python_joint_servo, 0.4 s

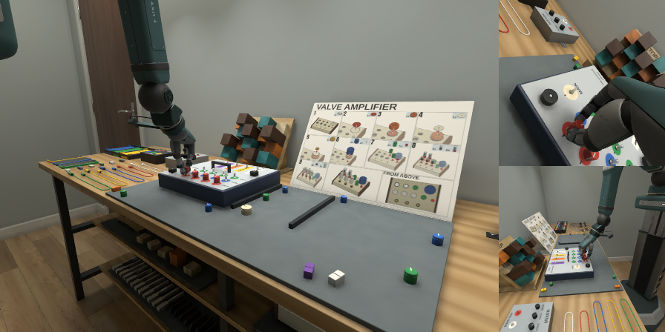R joints 6 61 111 -31 0, 581 -43 81, 4 0 -100, 99 -11 4, 3, tips 16 35 124, 15 61 125, 6 45 63. Torso joints 818. Base. Camera -104 -406 266, 94 23 -23, 24 -97 -1
arm.servo_j([0.112, 1.073, 1.930, -0.544, -0.001])
arm.gripper.move(0.003)
arm.move_thumb(0.016, 0.035, 0.124)
arm.move_index(0.015, 0.061, 0.125)
arm.move_middle(0.006, 0.045, 0.063)
torso.move(0.818)
base.move(0.000, 0.000, 0.000)

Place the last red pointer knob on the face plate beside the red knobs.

arm.servo_j([0.113, 1.074, 1.929, -0.543, -0.001])
arm.gripper.move(0.010)
arm.move_thumb(0.016, 0.030, 0.124)
arm.move_index(0.015, 0.066, 0.125)
